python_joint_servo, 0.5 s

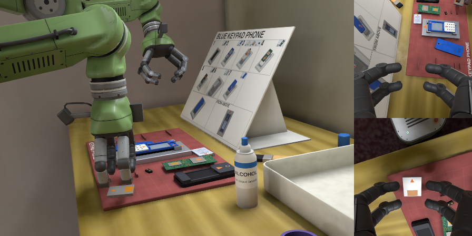R joints -5 -31 47 80 140 119 74, 386 -169 31, 0 0 -100, 33 95 0, 41, tips 18 -29 131, 18 29 131, -18 29 131, -18 -29 131. L joints 13 28 32 34 76 -126 35, 616 190 147, -1 -53 -85, -100 1 0, 38, tips 18 27 130, 18 -27 131, -18 -27 130, -18 27 130. Torso joints 793. Camera 275 -785 275, 34 91 -22, 93 -36 -8
right.servo_j([-0.091, -0.534, 0.820, 1.403, 2.438, 2.077, 1.291])
right.gripper.move(0.041)
right.move_thumb(0.018, -0.029, 0.131)
right.move_index(0.018, 0.029, 0.131)
right.move_middle(-0.018, 0.029, 0.131)
right.move_ring(-0.018, -0.029, 0.131)
left.servo_j([0.229, 0.484, 0.559, 0.600, 1.323, -2.191, 0.608])
left.gripper.move(0.038)
left.move_thumb(0.018, 0.027, 0.130)
left.move_index(0.018, -0.027, 0.131)
left.move_middle(-0.018, -0.027, 0.130)
left.move_ring(-0.018, 0.027, 0.130)
torso.move(0.793)

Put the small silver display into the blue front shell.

right.servo_j([-0.091, -0.533, 0.820, 1.401, 2.438, 2.077, 1.290])
right.move_thumb(0.018, -0.028, 0.131)
left.servo_j([0.226, 0.490, 0.552, 0.599, 1.316, -2.183, 0.604])
left.move_index(0.018, -0.027, 0.130)
left.move_middle(-0.018, -0.027, 0.131)
left.move_ring(-0.018, 0.027, 0.131)
